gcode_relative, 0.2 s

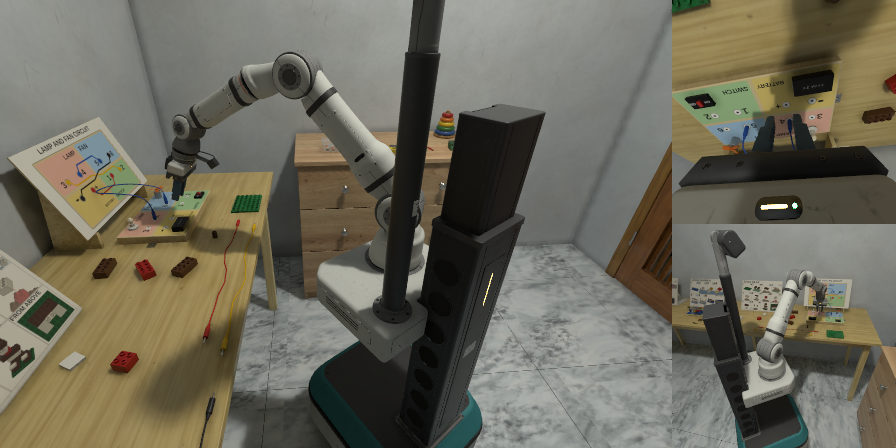R 610 405 112, 22 28 -93, -79 61 0, 26. Base. Camera -447 601 567, 68 -53 -51, -61 -79 0

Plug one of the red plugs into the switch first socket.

G91 G1 X1.4 Y-16.7 Z4.3 A-5.9 B4.4 C9.3 S25.5
